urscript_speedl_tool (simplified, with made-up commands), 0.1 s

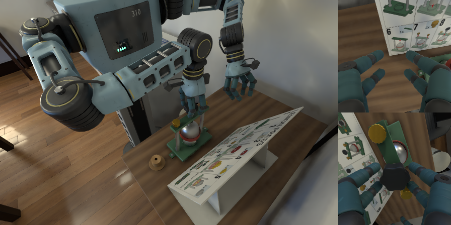R 50 393 387, 0 100 0, -29 0 96, 44, tips 19 -30 131, 19 30 131, -19 30 131, -19 -30 131. L 251 418 464, 22 87 -45, -90 0 -44, 34, tips 18 25 130, 19 -25 131, -19 -25 131, -19 25 131. Base. Camera 620, -5 73 68, 100 7 0

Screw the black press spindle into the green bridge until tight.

right: speedl(in_tool([-0.008, 0.005, 0.001, 0.00, -0.01, -2.02]), a=5)
right: rq_move(153)
right: set_thumb([0.000, 0.000, 0.000])
right: set_index([0.000, 0.000, 0.000])
right: set_middle([0.000, 0.000, 0.000])
right: set_ring([0.000, 0.000, 0.000])
left: speedl(in_tool([0.000, 0.000, 0.000, 0.00, 0.00, 0.00]), a=5)
left: rq_move(178)
left: set_thumb([0.000, 0.000, 0.000])
left: set_index([0.000, 0.000, 0.000])
left: set_middle([0.000, 0.000, 0.000])
left: set_ring([0.000, 0.000, 0.000])
set_base([0.000, 0.000, 0.00])
